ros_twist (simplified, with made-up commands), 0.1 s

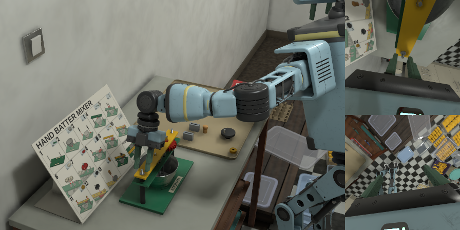R 383 -347 346, 0 0 -100, 0 -100 0, 110. L 196 803 164, -18 34 -92, -88 -48 0, 26. Base. Camera -730 1453 1067, 65 -54 -53, -64 -77 1

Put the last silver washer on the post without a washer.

right_twist: {linear: {x: 0.000, y: 0.000, z: 0.000}, angular: {x: 0.00, y: 0.00, z: 0.00}}
right_gripper: {position: 0.110}
left_twist: {linear: {x: 0.117, y: -0.104, z: 0.097}, angular: {x: -0.11, y: -0.08, z: 0.59}}
left_gripper: {position: 0.026}
cmd_vel: {linear: {x: 0.000, y: 0.000}, angular: {z: 0.00}}
